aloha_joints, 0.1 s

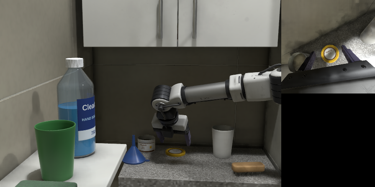R joints -4 95 -105 70 -119 79 96, 869 350 49, 59 -16 -79, -27 -96 0, 85. Torso joints 629. Camera -301 332 432, 98 12 -18, 12 -99 -1
[-0.073, 1.660, -1.824, 1.218, -2.072, 1.385, 1.669, 0.77, 0.629]

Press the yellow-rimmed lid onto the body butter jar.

[-0.077, 1.630, -1.844, 1.209, -2.095, 1.362, 1.686, 0.77, 0.629]
